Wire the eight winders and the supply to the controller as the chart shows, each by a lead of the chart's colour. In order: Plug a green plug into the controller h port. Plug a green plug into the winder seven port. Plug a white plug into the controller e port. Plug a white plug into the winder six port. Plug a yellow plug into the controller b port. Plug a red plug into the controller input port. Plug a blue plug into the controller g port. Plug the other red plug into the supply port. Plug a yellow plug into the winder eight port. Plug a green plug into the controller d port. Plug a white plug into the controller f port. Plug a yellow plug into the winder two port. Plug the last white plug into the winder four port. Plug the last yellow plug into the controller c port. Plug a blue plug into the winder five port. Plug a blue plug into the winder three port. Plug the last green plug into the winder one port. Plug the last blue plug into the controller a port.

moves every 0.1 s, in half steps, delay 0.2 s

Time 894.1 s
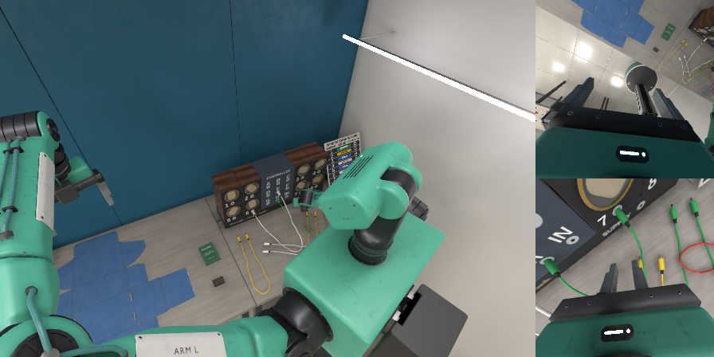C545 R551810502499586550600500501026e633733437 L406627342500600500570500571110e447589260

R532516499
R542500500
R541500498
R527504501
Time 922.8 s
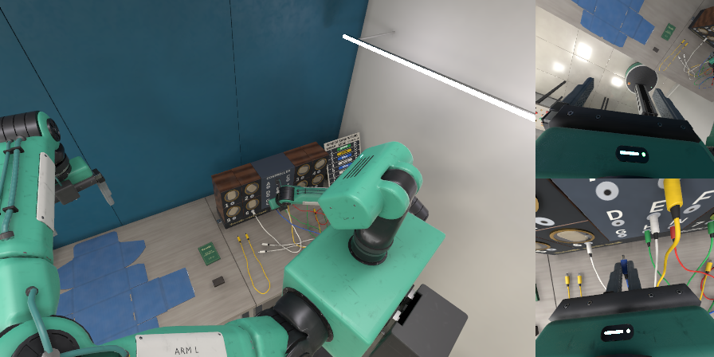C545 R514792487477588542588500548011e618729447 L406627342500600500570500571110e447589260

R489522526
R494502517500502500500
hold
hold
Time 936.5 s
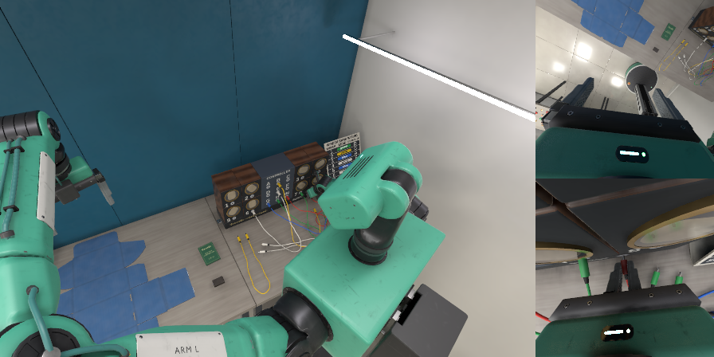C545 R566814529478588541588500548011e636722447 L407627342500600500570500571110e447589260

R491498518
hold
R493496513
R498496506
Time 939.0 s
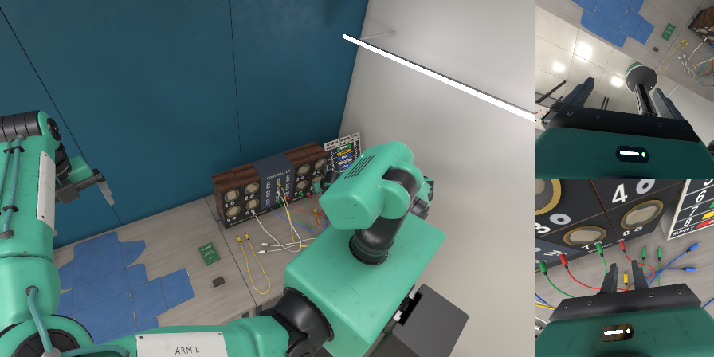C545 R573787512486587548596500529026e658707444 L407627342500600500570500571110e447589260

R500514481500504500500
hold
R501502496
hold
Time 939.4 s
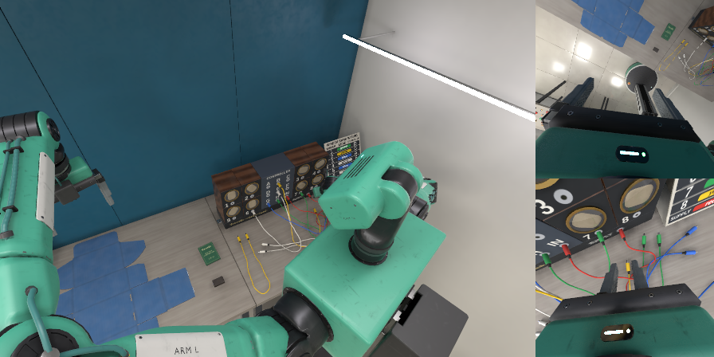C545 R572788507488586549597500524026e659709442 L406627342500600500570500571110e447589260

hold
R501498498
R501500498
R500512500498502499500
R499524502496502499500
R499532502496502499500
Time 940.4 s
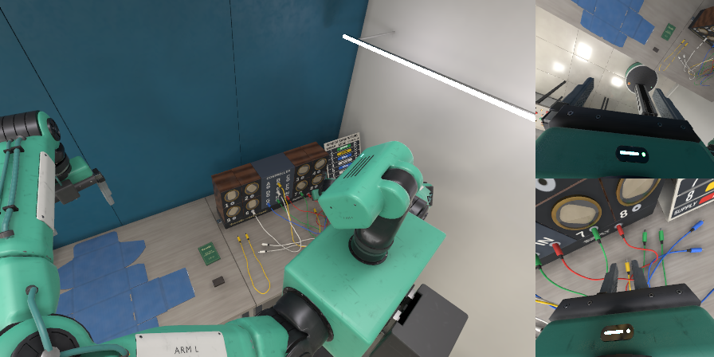C545 R572796507489588547597500523026e654715440 L406627342500600500570500571110e447589260

R501572496
R501560498
R501550498e477524494
R503534499
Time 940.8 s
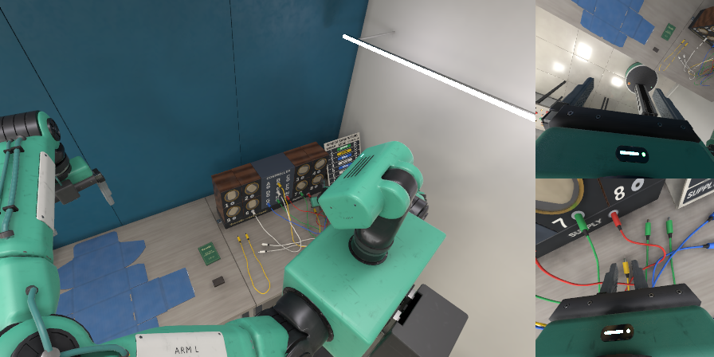C545 R572812507489588547597500523026e649723436 L406627342500600500570500571110e447589260

R501518498
R501506498
hold
hold
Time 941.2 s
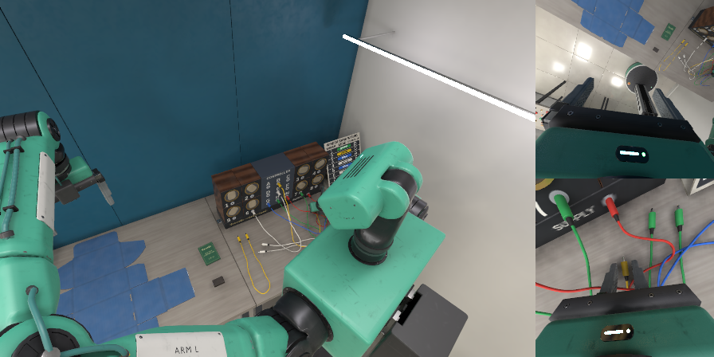C545 R572819507489588547597500523026e647726436 L406627342500600500570500571110e447589260

hold
R501498496500500500474
R502498494
hold
hold
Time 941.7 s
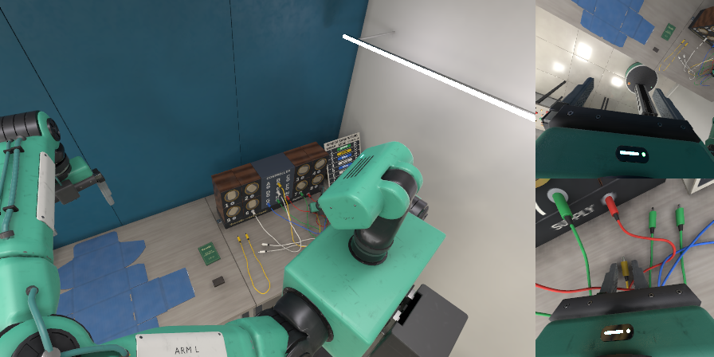C545 R572819507489588547597500523013e647726436 L406627342500600500570500571110e447589260

hold
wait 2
R501474498
R501448496
R501422498500494500500
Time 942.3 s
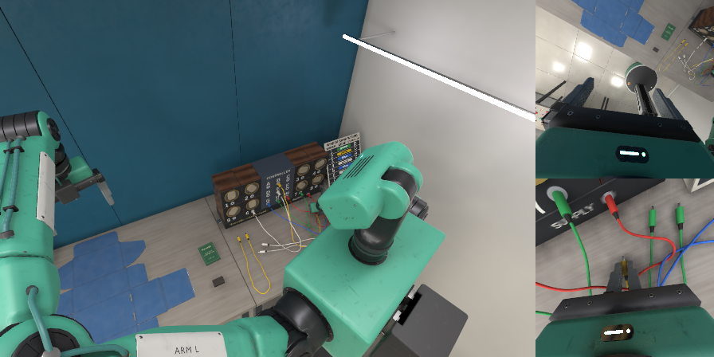C545 R572817507489588547597500523011e648725436 L406627342500600500570500571110e447589260

R501406498502490501500
R502396501502484501500
R509404505500482500500
R526436528500482500500
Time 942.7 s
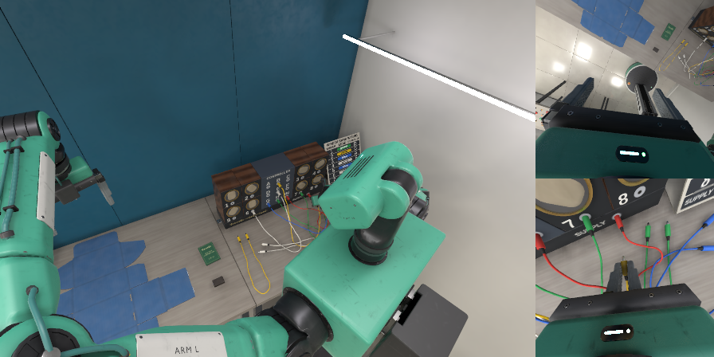C545 R573799506486587547596500529011e656714440 L406627342500600500570500571110e447589260

R546480550500482500500
R554522564501482503500
R549546566501484503500
R523552561502488501500
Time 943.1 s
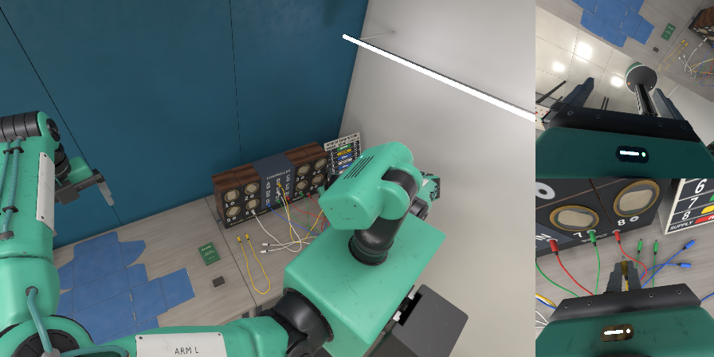C545 R580794515480587545591500541011e661703444 L406627342500600500570500571110e447589260

R497544556502492501500
R485526543
R486510529
R492500512
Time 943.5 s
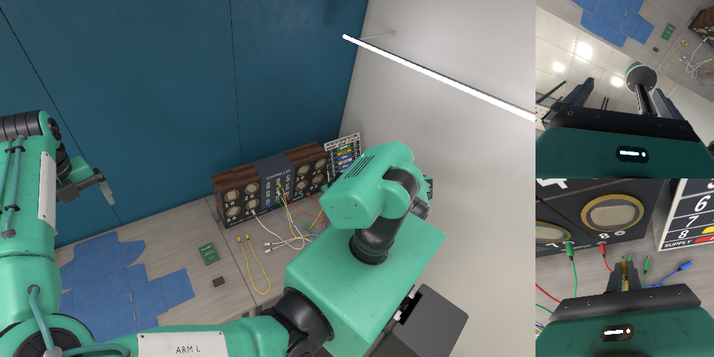C545 R582803527476587544588500547011e653709446 L406627342500600500570500571110e447589260

hold
hold
hold
R492498512
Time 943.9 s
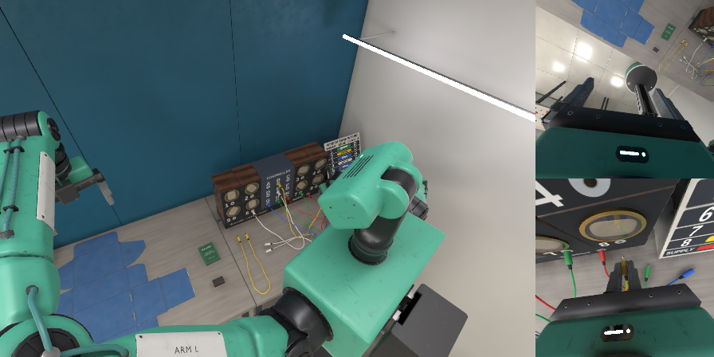C545 R581803529476587544588500547011e651710446 L407627342500600500570500571110e447589260

R483500524502498501500e472508513
R482500526
R488498521
R490496516
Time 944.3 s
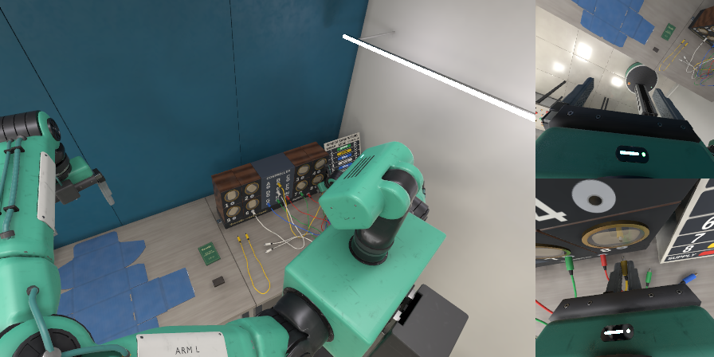C545 R578804533476586544588500548011e648711448 L406627342500600500570500571110e447589260

R493496513
R494496511
R491498514
R490498516
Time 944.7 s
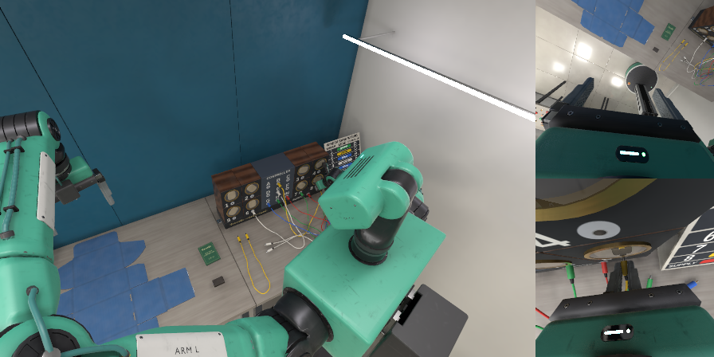C545 R577804536476587544588500548011e645712449 L407627342500600500570500571110e447589260

R490498518
hold
R494498511
R497496508
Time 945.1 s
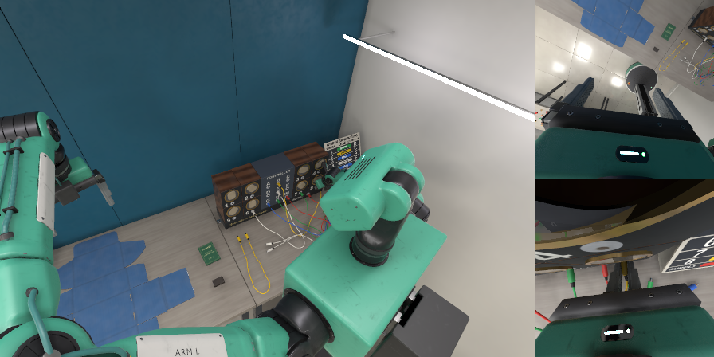C545 R576804537477587543588500548011e643713450 L406627342500600500570500571110e447589260

R499496502
R501496498
R501496496502500501500
hold
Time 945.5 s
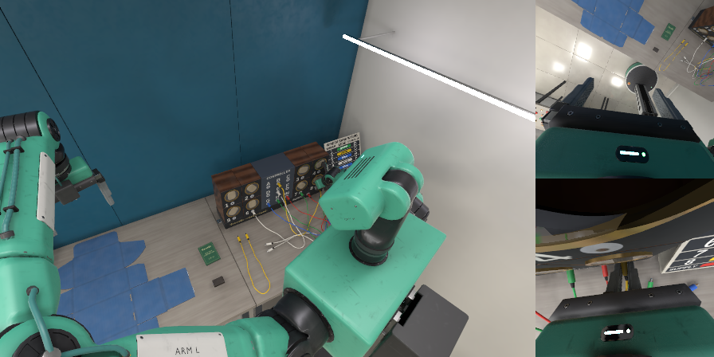C545 R576804537476587544588500548011e644713450 L406627342500600500570500571110e447589260

hold
hold
hold
R501496496500500500520
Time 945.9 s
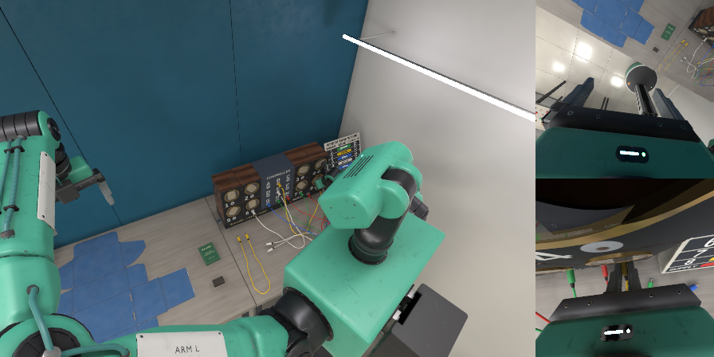C545 R576804537476587544588500548011e644713450 L406627342500600500570500571110e447589260

hold
hold
hold
R503490492
R508476484
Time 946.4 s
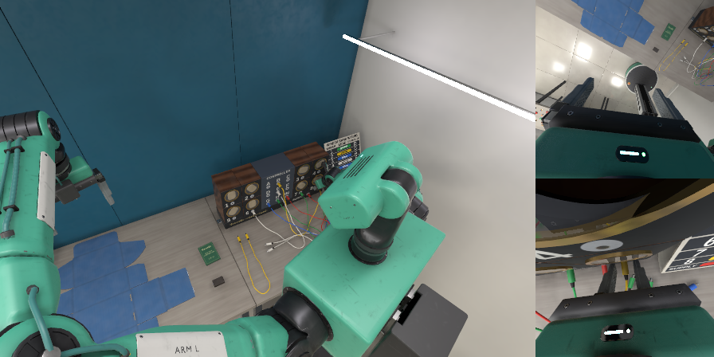C545 R577804537477587544588500547031e644713450 L406627342500600500570500571110e447589260

R522462474502500501500
R539450467503500503500
R555458471505498504500
R567480484505498504500
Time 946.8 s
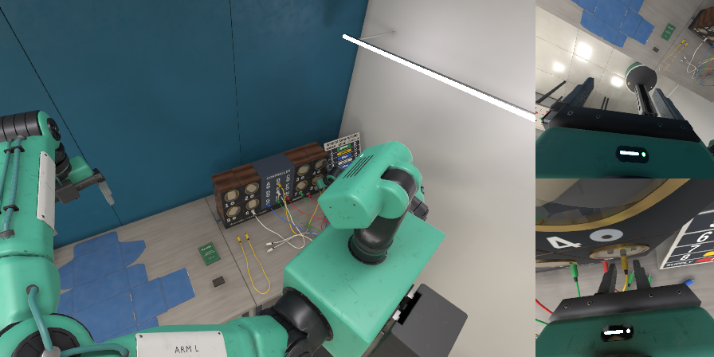C545 R579798533476586545588500547031e653706448 L406627342500600500570500571110e447589260

R564512493505498504500
R545536499505498504500
R524546498505498504500
R510538497
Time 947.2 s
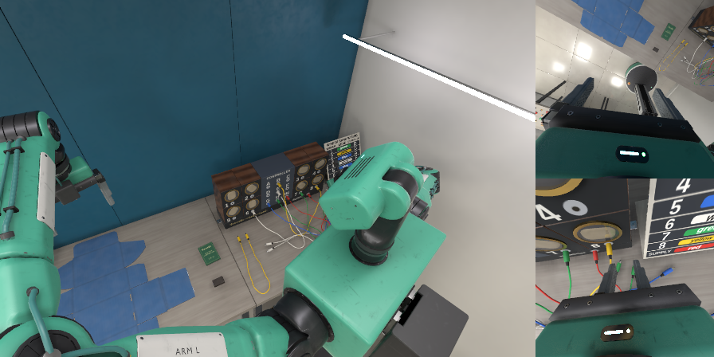C545 R592797530473584548587500548031e660700446 L407627342500600500570500571110e447589260

R503520497
R501504498
hold
R499498497
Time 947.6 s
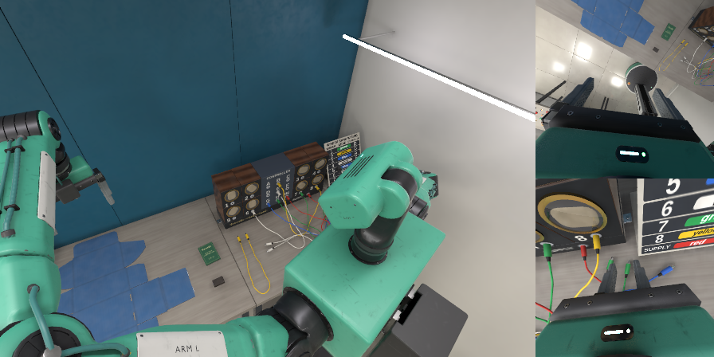C545 R594804530472583549587501549031e659704445 L406627342500600499570500571110e447589260

hold
R500500500
R499504502503500499500
R497518501
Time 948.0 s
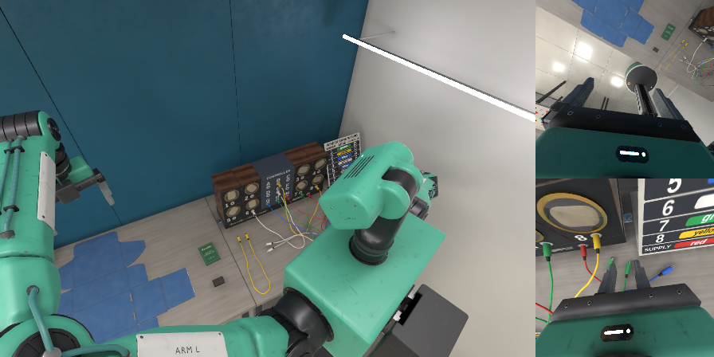C545 R594804530472583549587500549031e659704445 L407627342500600500570500571110e447589260

R498536499502498501500
R501544498
R503540499
R493528495
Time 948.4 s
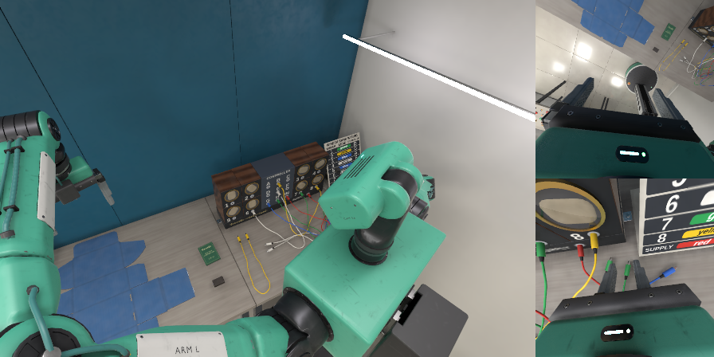C545 R593809531472582549587500550031e655709444 L407627342500600500570500571110e447589260

R479512495
R469502493
R467498492
R465498490
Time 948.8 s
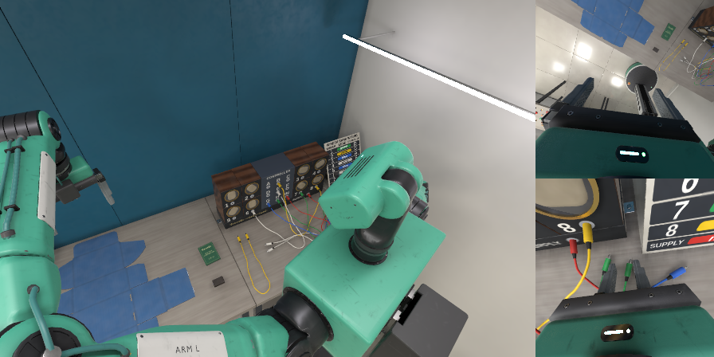C545 R591815530471582550587500550031e652714444 L407627342500600500570500571110e447589260

R465498490
R475502493
R487508495
R497514497
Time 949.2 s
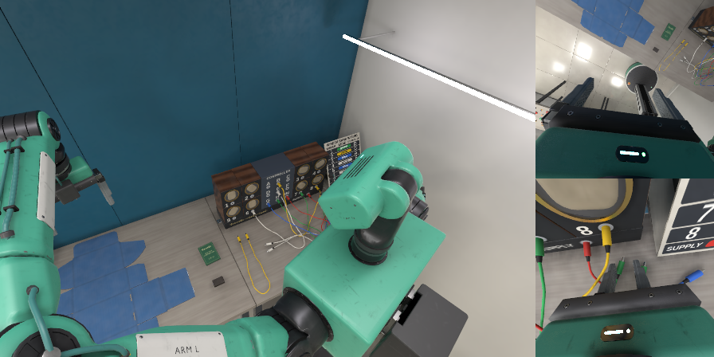C545 R584815529472582550587500550031e649717443 L406627342500600500570500571110e447589260

R501514498
R501512498
hold
hold
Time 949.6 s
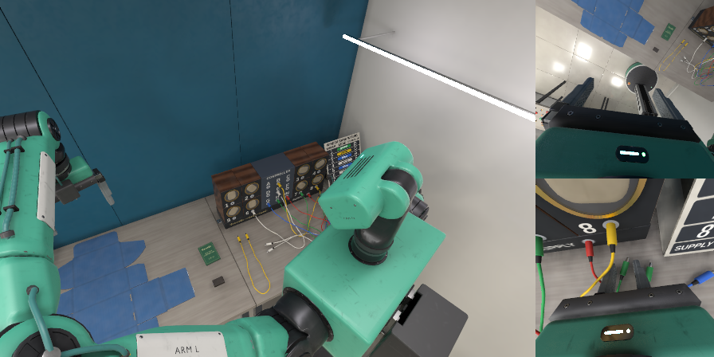C545 R583818529472582550587500550031e647719443 L406627342500600500570500571110e447589260

hold
R503498497500500500469
R504498495
hold
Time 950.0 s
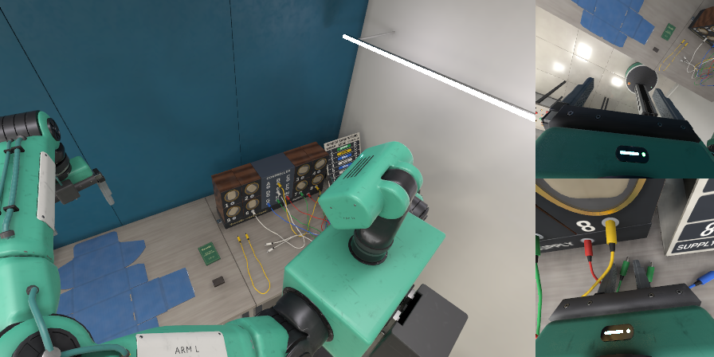C545 R582819529472582550587500550029e647719443 L406627342500600500570500571110e447589260

hold
hold
hold
hold
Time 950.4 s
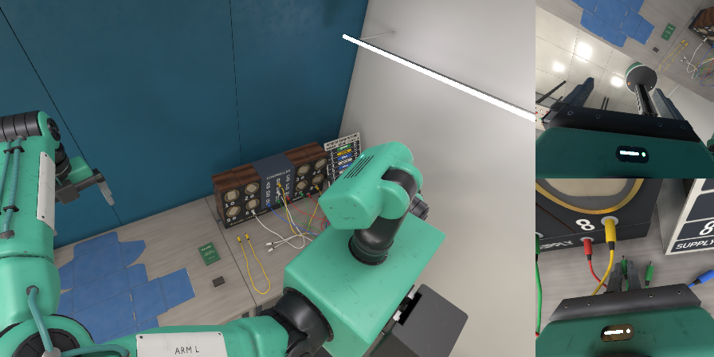C545 R583819529471582550587500550011e647719442 L406627342500600500570500571110e447589260

R520484497
R540468495
R550438497
R546414495500500500500
R527396495
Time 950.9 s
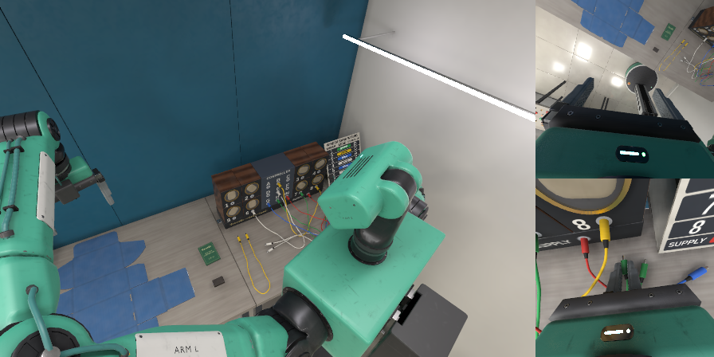C545 R588815528472582550587500550011e654713442 L406628342500600500570500571110e447589260

R506390496
R483394488e529422521
R465400479
R443418463
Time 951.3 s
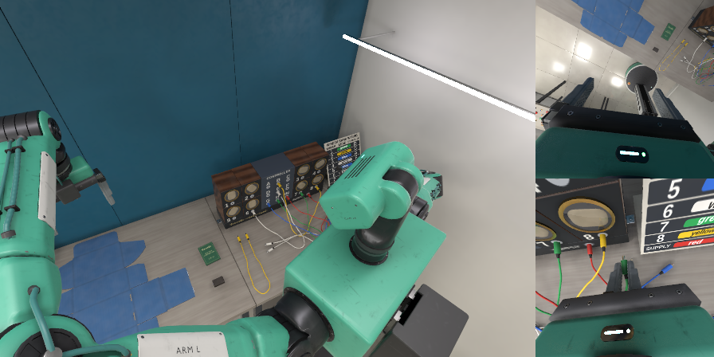C545 R592794528472582550587500550011e664696445 L407627342500600500570500571110e447589260

R426436452
R417446447500502500500
R413450446
R411452445
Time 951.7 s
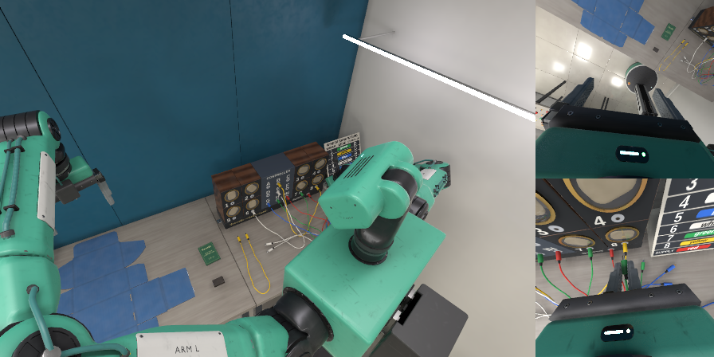C545 R580778520472582550587500549011e665692446 L406627342500600499570500571110e447589260

R413452446
R413452446
R413452446
R413452446
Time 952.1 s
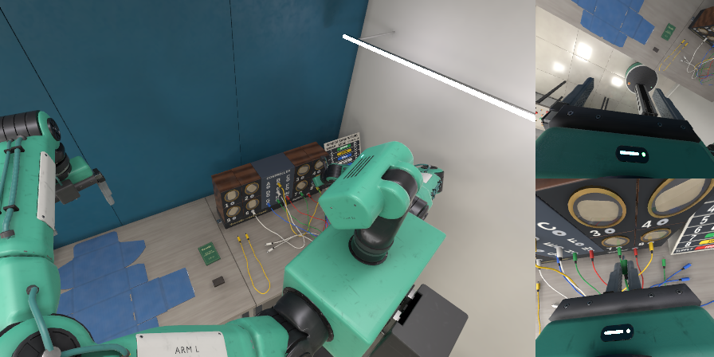C545 R561768510473582550587500549011e659701447 L406627342500600500570500571110e447589260

R413452446
R413452446e430548511
R413452446e421546512
R413452446e415544512
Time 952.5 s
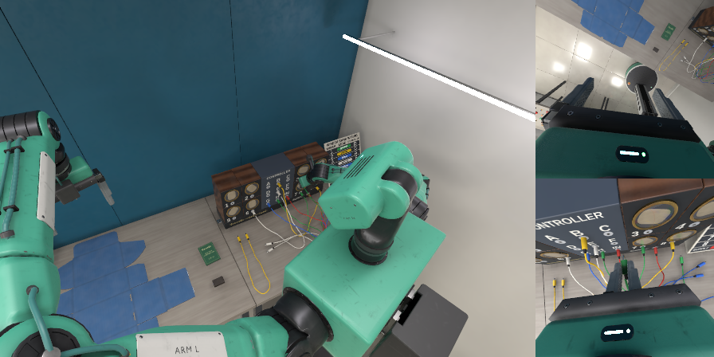C545 R543759499473582550587500549011e647711449 L406627342500600500570500571110e447589260

R417458447
R416480449
R422512457500502500500
R447556477
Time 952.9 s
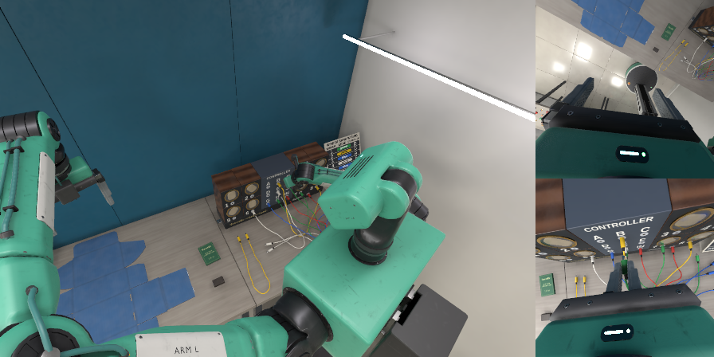C545 R525750489472582550587500549011e630720451 L406627342500600500570500571110e447589260

R474588495
R494608506
R498608512e495524477
R497598516e487520483
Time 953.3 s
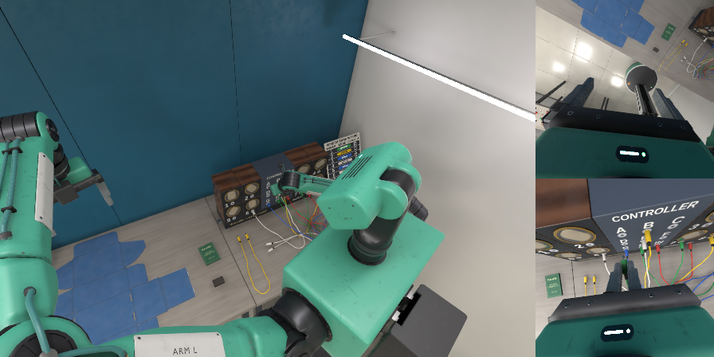C545 R514763485473582550588499548011e622728446 L406628342500600500570500571110e447589260

R492582523e481516487
R489552526
R487522525
R492504516
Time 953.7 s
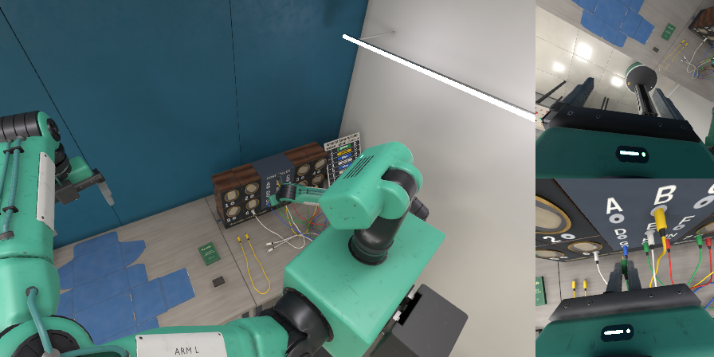C545 R513782489473582550588500548011e619732443 L406627342500600500570500571110e447589260

hold
hold
hold
hold
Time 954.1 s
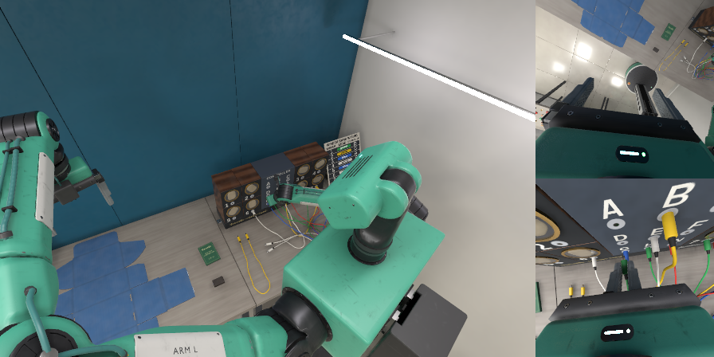C545 R511784492473582550588500548011e617732443 L406628342500600500570500571110e447589260

hold
hold
hold
R499496510
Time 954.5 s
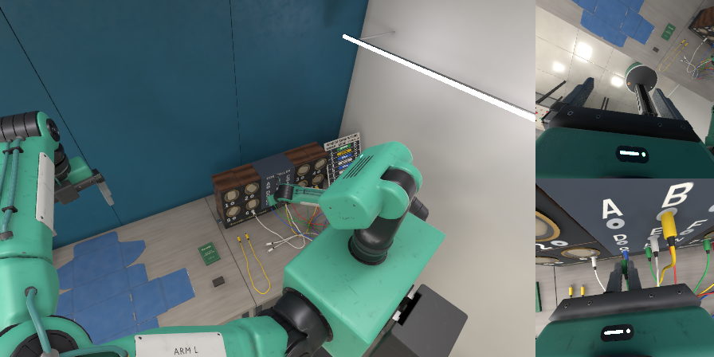C545 R511784492473582550588500548011e617732443 L406628342500600500570500571110e447589260

R493496521501500503500
R489498524
R491498518502500501500
R494498517
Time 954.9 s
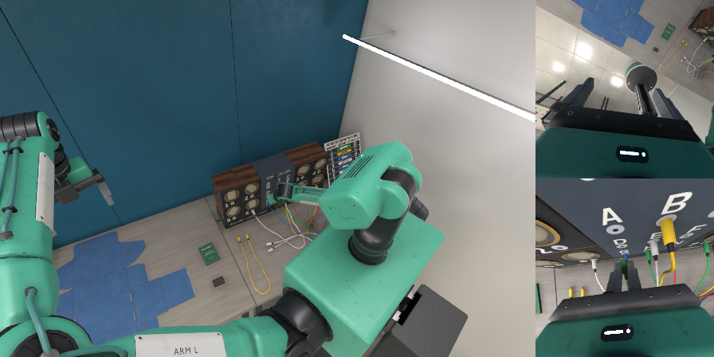C545 R510784495472582550588500548011e615732444 L406627342500600500570500571110e447589260

R495496515
R495498513
R495498515
R494498517
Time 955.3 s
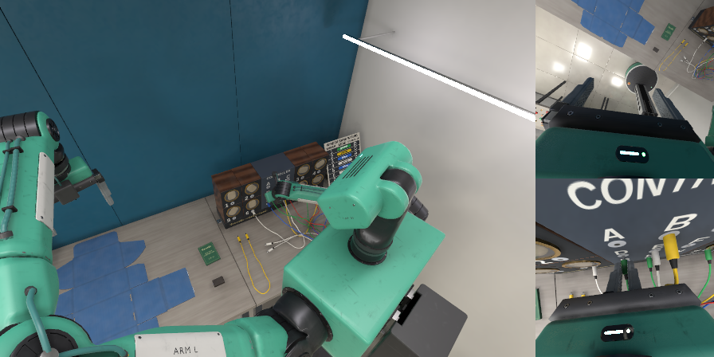C545 R508784498473582550588500548011e613731445 L406627342500600500570500571110e447589260

R491498518
hold
R495498515
R500496506
